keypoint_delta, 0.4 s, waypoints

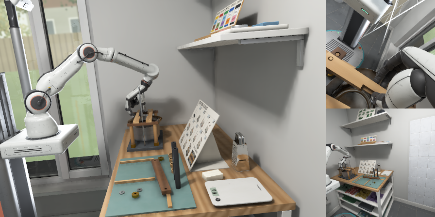R -198 364 1541, 5 100 2, -100 5 0, 18, tips 22 46 176, 34 85 177, 10 85 177, -15 61 80, -31 60 72. Base. Camera 554, -2 21 98, 100 8 0

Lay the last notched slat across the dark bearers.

R500501500513500500488501499t500493500i501508500m500509500r500499502l500499502 B500500500
